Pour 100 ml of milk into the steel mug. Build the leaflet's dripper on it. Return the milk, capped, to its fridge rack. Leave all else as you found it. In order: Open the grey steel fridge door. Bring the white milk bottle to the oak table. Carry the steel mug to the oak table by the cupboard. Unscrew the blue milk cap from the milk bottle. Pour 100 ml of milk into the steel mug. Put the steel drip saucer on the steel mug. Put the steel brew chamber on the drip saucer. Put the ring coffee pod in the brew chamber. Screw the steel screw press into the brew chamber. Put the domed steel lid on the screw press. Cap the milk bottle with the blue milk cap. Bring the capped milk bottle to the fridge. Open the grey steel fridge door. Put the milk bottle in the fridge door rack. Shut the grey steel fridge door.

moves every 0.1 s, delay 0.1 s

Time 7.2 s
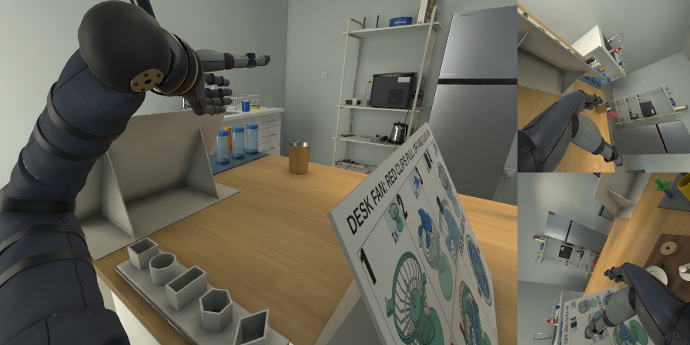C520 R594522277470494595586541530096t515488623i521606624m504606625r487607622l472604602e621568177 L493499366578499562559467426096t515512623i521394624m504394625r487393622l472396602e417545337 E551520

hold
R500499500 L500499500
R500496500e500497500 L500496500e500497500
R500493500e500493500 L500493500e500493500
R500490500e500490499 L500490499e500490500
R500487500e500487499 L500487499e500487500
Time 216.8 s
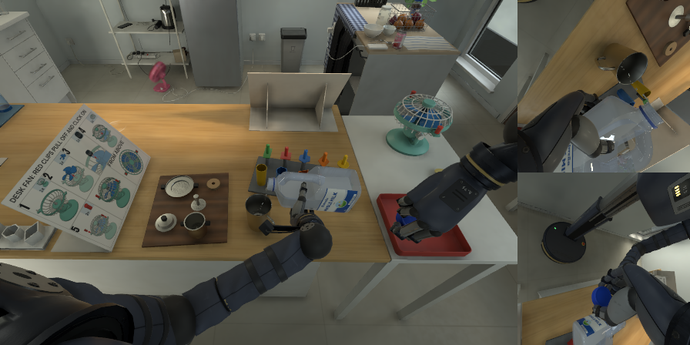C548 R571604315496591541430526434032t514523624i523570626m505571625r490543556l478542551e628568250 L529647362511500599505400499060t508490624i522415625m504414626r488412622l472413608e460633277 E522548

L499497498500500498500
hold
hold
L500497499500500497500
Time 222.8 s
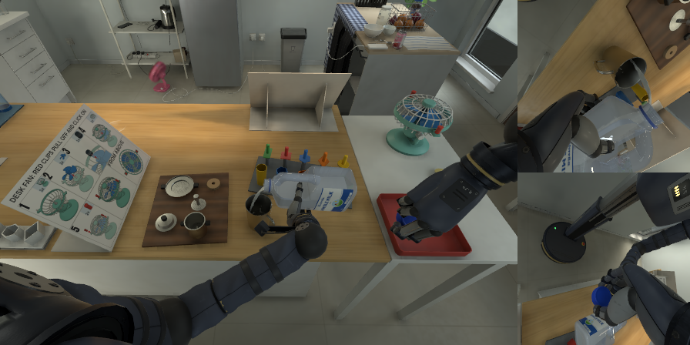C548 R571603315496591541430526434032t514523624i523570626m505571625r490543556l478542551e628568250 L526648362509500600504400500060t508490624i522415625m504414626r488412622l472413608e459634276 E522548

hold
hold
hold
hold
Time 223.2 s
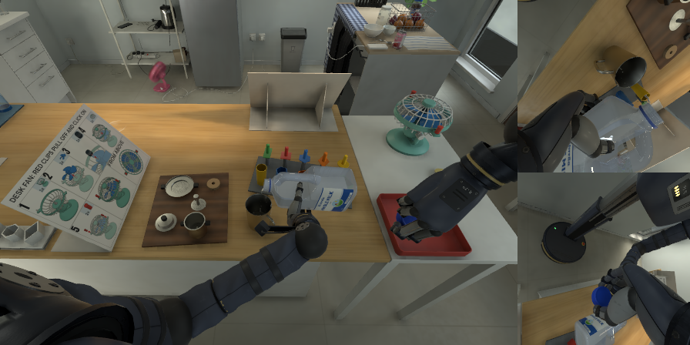C548 R571603315496591541430526434032t514523624i523570626m505571625r490543556l478542551e628568250 L526648362509500600504400500060t508490624i522415625m504414626r488412622l472413608e459634276 E522548

hold
hold
hold
hold
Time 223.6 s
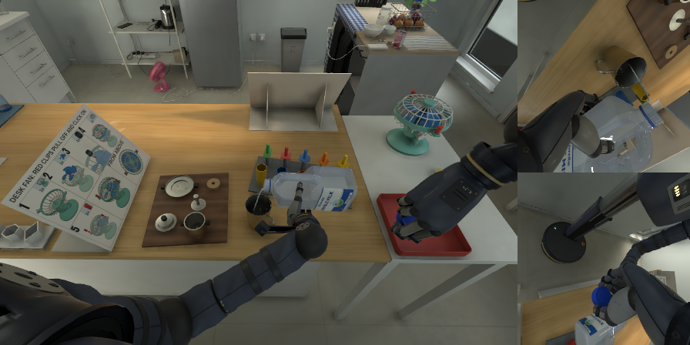C548 R571603315496591541430526434032t514523624i523570626m505571625r490543556l478542551e628568250 L526648362509500600504400500060t508490624i522415625m504414626r488412622l472413608e459634276 E522548

L501495499
L502494499500501499500
hold
hold
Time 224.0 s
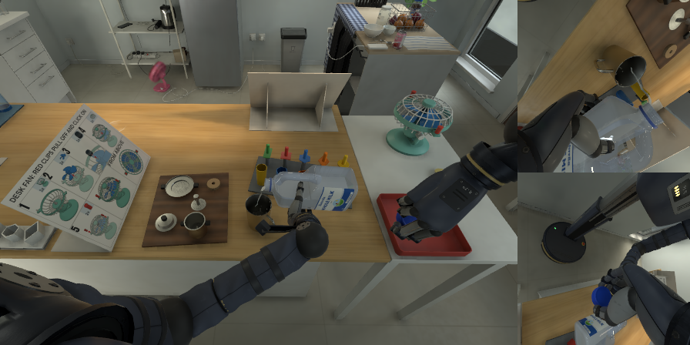C548 R571603315496591541430526434032t514523624i523570626m505571625r490543556l478542551e628568250 L527647363510501599505400500060t508490624i522415625m504414626r488412622l472413608e459633277 E522548

hold
hold
L499496499501500497500
L499496498501500496500
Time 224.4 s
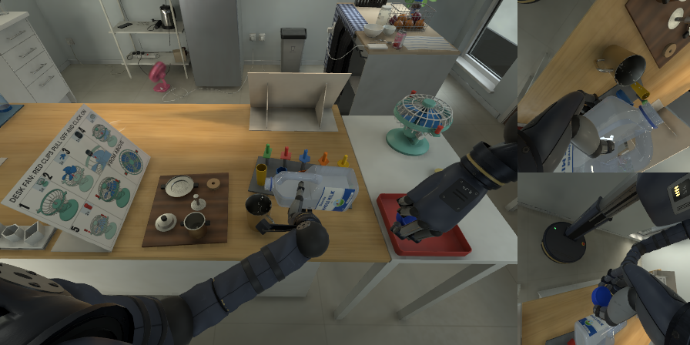C548 R571603315496591541430526434032t514523624i523570626m505571625r490543556l478542551e628568250 L527647363510501599505400500060t508490624i522415625m504414626r488412622l472413608e459633277 E522548

L499496498e496500501
Le497499502
hold
hold
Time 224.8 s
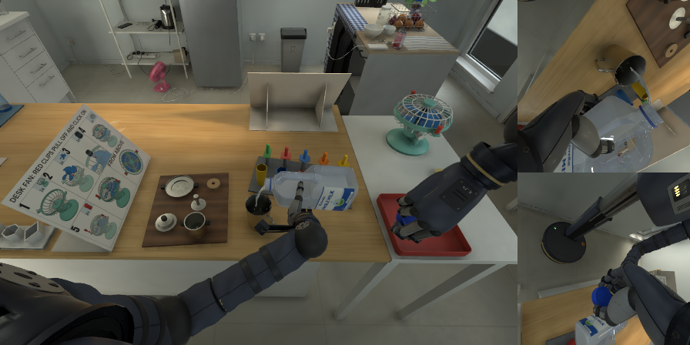C548 R571603315496591541430526434032t514523624i523570626m505571625r490543556l478542551e628568250 L527647362510500599503400500060t509490624i522415625m504414626r488412622l472413608e458633277 E522548

hold
hold
hold
L500496499501500497500
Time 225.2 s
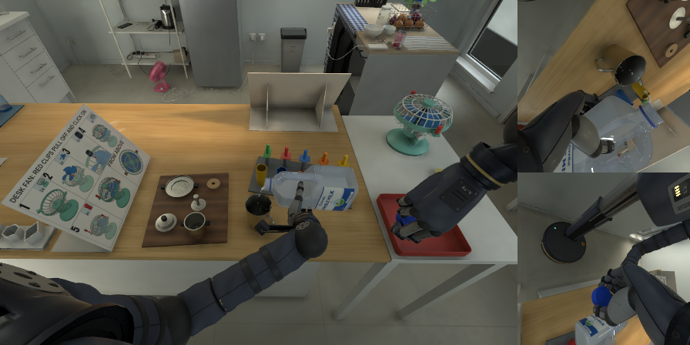C548 R571604315496591541430526434032t514523624i523570626m505571625r490543556l478542551e628568250 L527647362510500599503400500060t509490624i522415625m504414626r488412622l472413608e458633277 E522548

L500496499501499496500
hold
hold
hold
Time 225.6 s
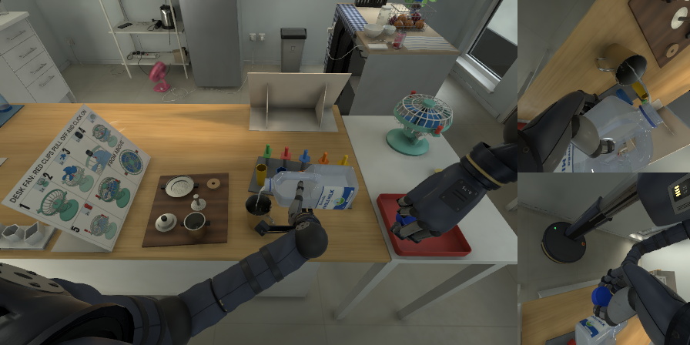C548 R571604315496591541430526434032t514523624i523570626m505571625r490543556l478542551e628568250 L527647362509499600501400499060t509490624i522415625m504414626r488412622l472413608e459633277 E522548

hold
L499497498
L498496498
hold
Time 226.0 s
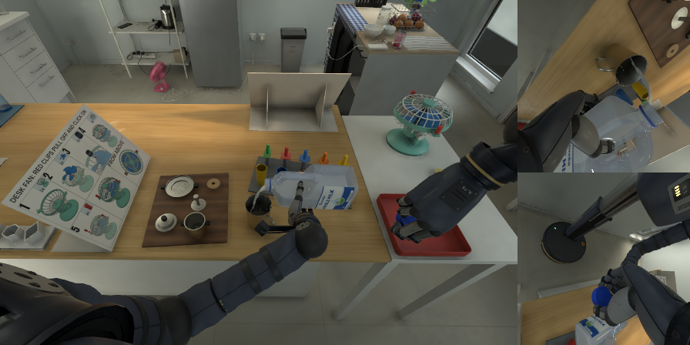C548 R571604315496591541430526434032t514523624i523570626m505571625r490543556l478542551e628568250 L527647362509499600501400499060t509490624i522415625m504414626r488412622l472413608e458634276 E522548

hold
hold
hold
L500498500500501499500
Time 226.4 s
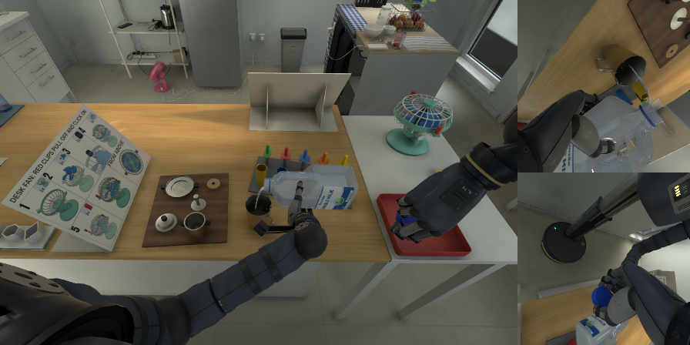C548 R571604315496591541430526434032t514523624i523570626m505571625r490543556l478542551e628568250 L526646362509499600501400499060t509490624i522415625m504414626r488412622l472413608e458634276 E522548

L501499500
hold
L500497499500500498500
L500497499
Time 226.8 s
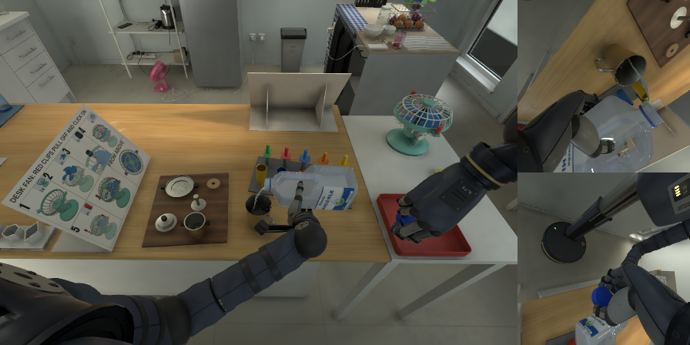C548 R571604315496591541430526434032t514523624i523570626m505571625r490543556l478542551e628568250 L527647363510500599502400500060t509490624i522415625m504414626r488412622l472413608e458633277 E522548

hold
hold
L499498499500500500500
L498502498501500506500
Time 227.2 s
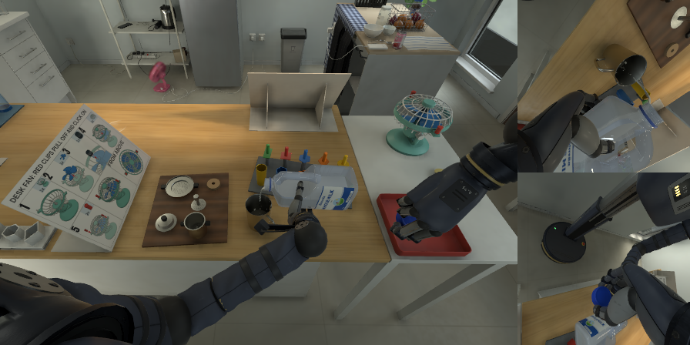C548 R571604315496591541430526434032t514523624i523570626m505571625r490543556l478542551e628568250 L527647363510500599502400500060t509490624i522415625m504414626r488412622l472413608e459633277 E522548

L497507498501500512500
L497511498501500515500
L496510499501500514500
L497505499501500508500
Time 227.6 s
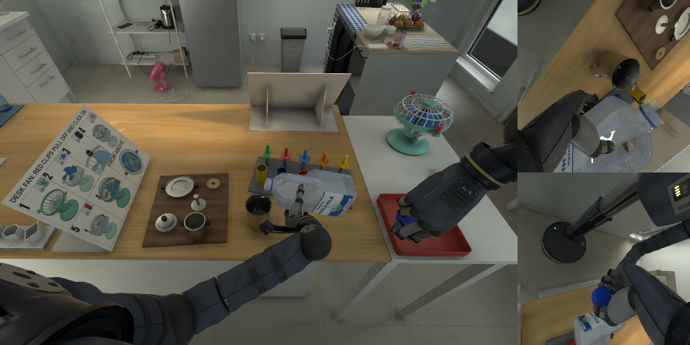C548 R571604315496591541430526434032t514523624i523570626m505571625r490543556l478542551e628568250 L525651362510502599523403499060t507490624i522415625m504414626r488412622l472413608e461633278 E522548

hold
hold
hold
hold
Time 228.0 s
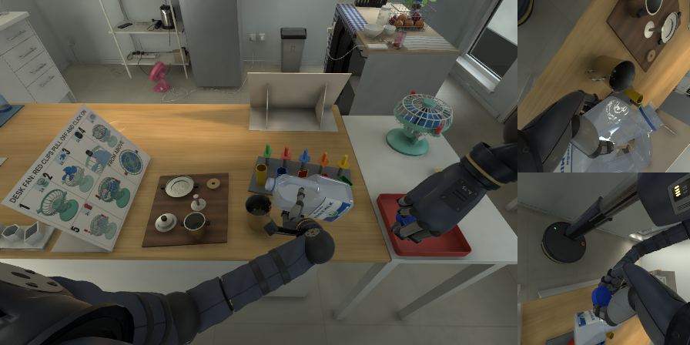C548 R571604315496591541430526434032t514523624i523570626m505571625r490543556l478542551e628568250 L525653362510502599529404499060t507490624i522416625m504414626r488412622l472412608e462633279 E522548

hold
hold
hold
hold
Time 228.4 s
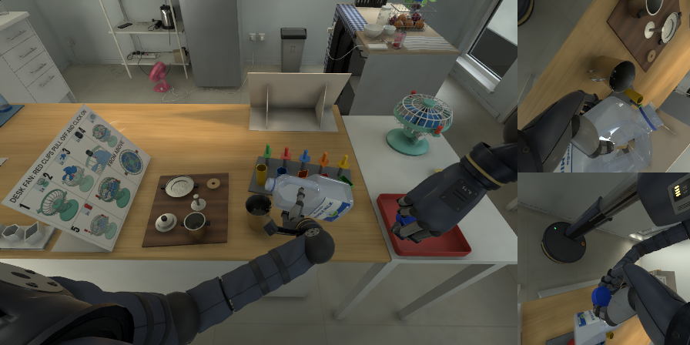C548 R571604315496591541430526434032t514523624i523570626m505571625r490543556l478542551e628568250 L525653362510502599529404499060t507490624i522415625m504414626r488412622l472412608e462633278 E522548

hold
hold
hold
L504494496501502505500e502499505
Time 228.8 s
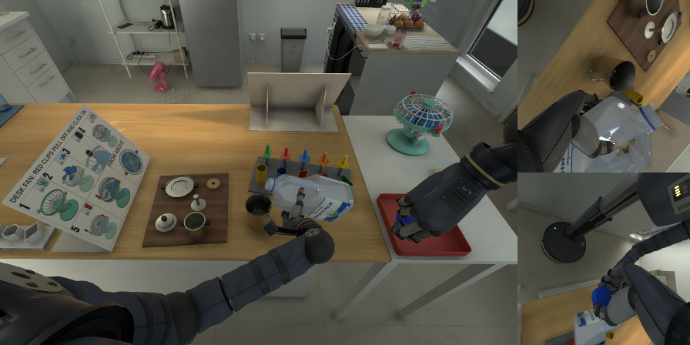C548 R571604315496591541430526434032t514523624i523570626m505571625r490543556l478542551e628568250 L525653362510502599529404499060t507490624i522415625m504414626r488412622l472412608e462633279 E522548

L508491493502505512500e505498507
L510490491502506515500e506497506
L508489491502506515500
L506489489503507515500
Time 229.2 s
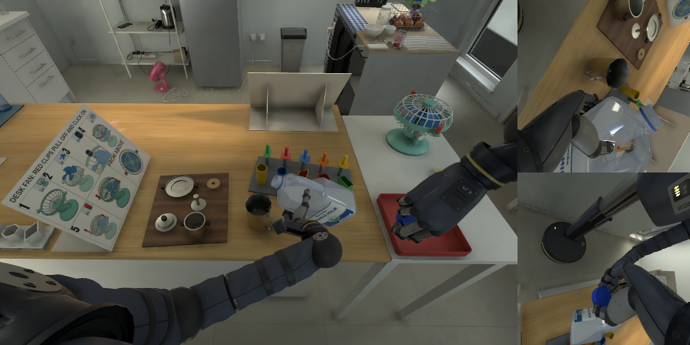C548 R571603315496591541430526434032t514523624i523570626m505571625r490543556l478542551e628568250 L528650360516503599548412495060t505491624i522416626m504414626r488412622l473412608e464631281 E522548

L504490488504508514500
L503490487505509512500
L502490487506509512500
R499498499 L502491487505509512500t516449485e490501504
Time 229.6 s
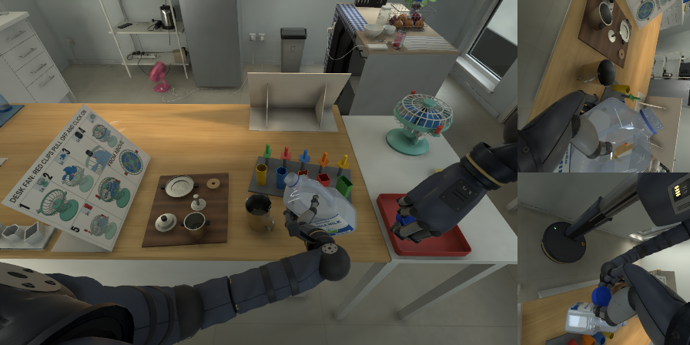C548 R571604315496591541430526434032t514523624i523570626m505571625r490543556l478542551e628568250 L531647355528502596566427483060t504491623i522417626m504415626r488412622l473411608e462632281 E522548

L501491487505509512500e490500505
L503490488505509512500e491500505
L504491489505509513500
L505492490506509512500t517448484l499508502
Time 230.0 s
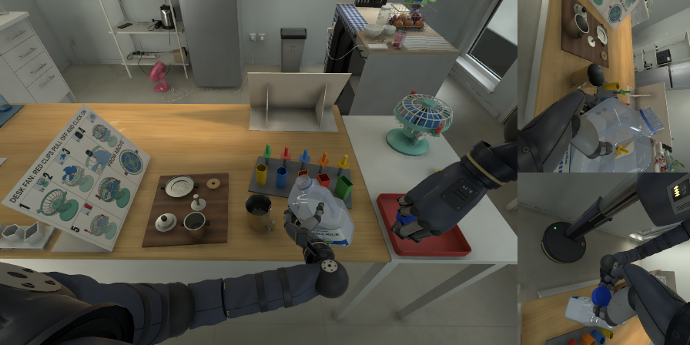C548 R571603315496591541430526434032t514523624i523570626m505571625r490543556l478542551e628568250 L533644350540503591577445468060t504491623i522417626m504415626r488412622l473411608e458632284 E522548

L506492492506510511500
L506493494508511509500
L507494495510513506500l499506501
L508496497510513505500
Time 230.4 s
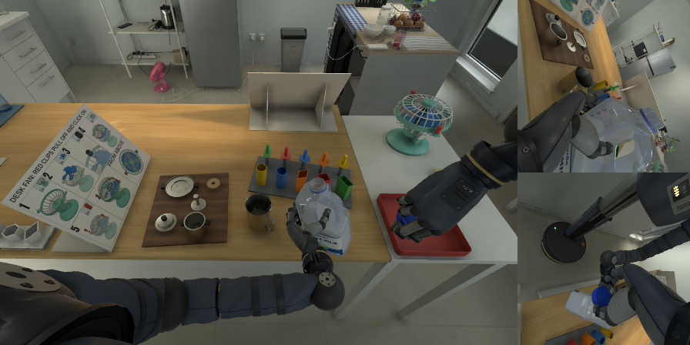C548 R570603315496591541430526434032t514523624i523570626m505571625r490543556l478542551e628568250 L536642347554502584579464450060t506491624i522417626m504415626r488413622l472413609e453631287 E522548

L509495498510513505500e488494515
R500499498 L510495499511514505500
L511496500511514505500
L511496500511513506500
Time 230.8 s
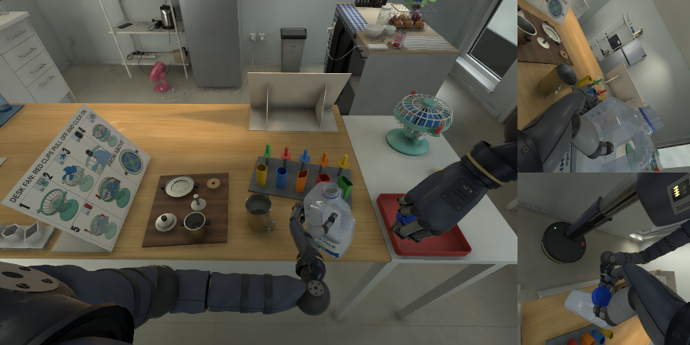C548 R571603315496591541430526434032t514523624i523570626m505571625r490543556l478542551e628568250 L541641346570496571570482431060t506492624i522417626m504416626r488413622l472413608e449628293 E522548

R499499499 L511495500511513506500
L511495501510514506500
R498499500 L511495501510514506500
R493503506 L511495501511513506500
